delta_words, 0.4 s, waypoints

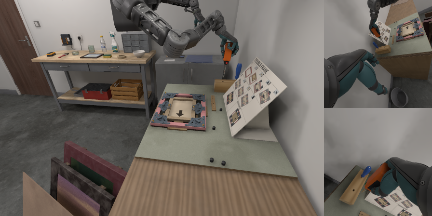R 394 274 1068, 0 100 1, 98 0 -21, 36, tips 15 21 124, 24 72 126, 6 72 125, -10 43 56. L 295 196 1529, 1 100 0, -39 1 92, 80, tips 14 0 125, 23 -94 126, 6 -94 125, -10 -40 66. Base. Camera 1392, -2 52 86, 100 5 0

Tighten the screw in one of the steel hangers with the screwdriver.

R left 107 down 27 near 107 ccw 13 close 15t503534488i498481495m499482494r500499500 L near 1 open 1t500499500i500500500m500500500r500500499
